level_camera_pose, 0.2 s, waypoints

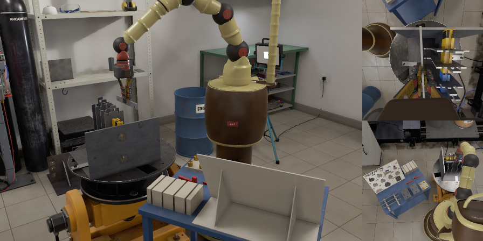R -293 494 1687, 2 100 -1, -81 1 -59, 4. Base. Camera 1439, 0 34 94, 100 1 0
R427624672502600499419501441004 B500500500

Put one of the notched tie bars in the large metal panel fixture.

R419635676500600500417500444000
